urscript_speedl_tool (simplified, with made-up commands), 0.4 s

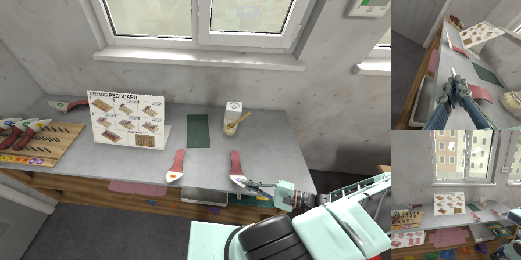R 227 698 289, -84 32 44, 4 -77 64, 3. Base. Head 6 49. Camera 763, 0 75 66, 100 0 0

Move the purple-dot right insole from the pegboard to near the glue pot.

speedl(in_tool([-0.026, -0.036, 0.014, 0.00, 0.00, 0.00]), a=5)
rq_move(255)
set_base([0.000, 0.000, 0.000])
set_head([0.00, 0.00])
